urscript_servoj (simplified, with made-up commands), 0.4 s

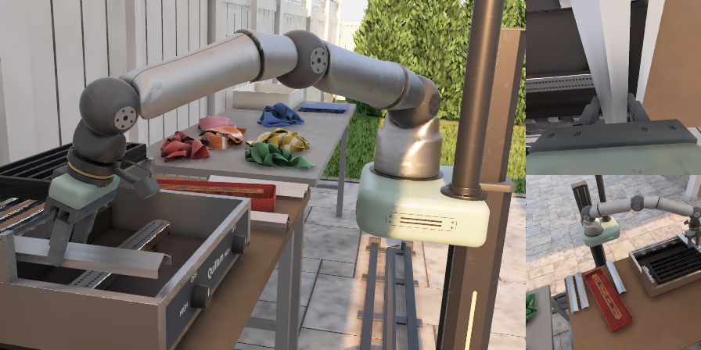R joints -55 70 2 35 -20 65 62, 534 595 127, 34 0 -94, 1 100 0, 50. Torso joints 574. Camera 111 1259 441, 20 -95 -26, -98 -21 3
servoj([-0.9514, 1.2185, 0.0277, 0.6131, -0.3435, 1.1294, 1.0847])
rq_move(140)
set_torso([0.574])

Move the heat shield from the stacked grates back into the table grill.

servoj([-0.9486, 1.2394, 0.0247, 0.5669, -0.3424, 1.1532, 1.0840])
rq_move(164)
